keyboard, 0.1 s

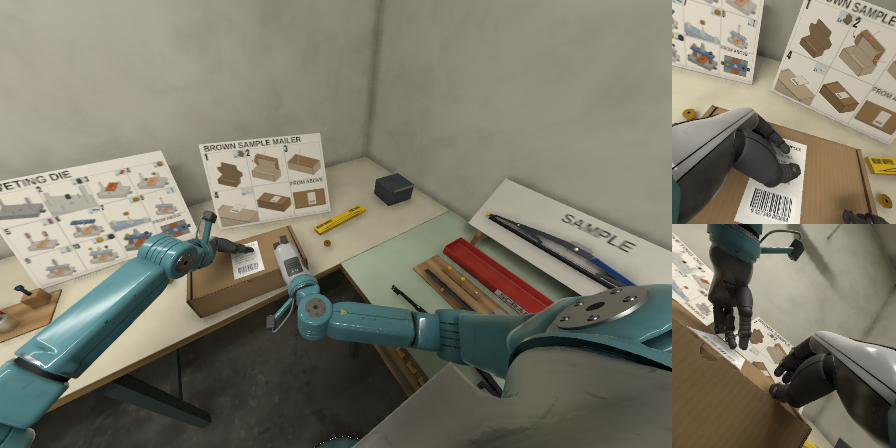R -146 467 400, -33 61 72, -25 -79 56, 12, tips 16 35 124, 21 61 126, 4 61 125. L -253 467 420, 64 63 43, 74 -37 -56, 10, tips 15 -29 124, 15 -64 125, 7 -43 74. Base. Head -31 42. Camera 570, 0 67 75, 100 0 0

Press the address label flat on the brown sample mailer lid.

R> z2 L> d2 r4 s5 z17 index 1 1 0
